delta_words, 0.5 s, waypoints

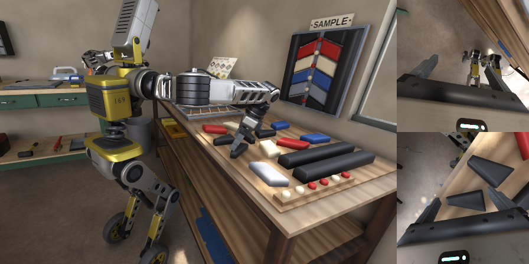R 154 301 643, -39 91 13, 31 0 95, 110. L -380 206 1253, 0 100 0, 79 0 -61, 110. Base. Camera 364, 1 39 92, 100 -3 0

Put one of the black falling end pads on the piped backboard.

R right 3 down 30 tipaway 0 L right 0 B500500500
